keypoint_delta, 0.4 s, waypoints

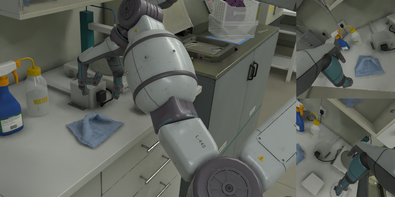R 9 361 1166, 0 100 0, -88 0 48, 85, tips 21 -14 152, 22 129 153, 8 55 93. L -116 408 823, 1 100 -1, 98 -1 -19, 45, tips 22 -12 153, 22 -100 154, 9 -54 93. Camera 594, 2 46 89, 100 -5 0

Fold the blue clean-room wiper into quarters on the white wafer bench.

R500500500497500502505500497t500500500i500500500m500500500 L474545557496501508503500492t500497500i499500500m499500500
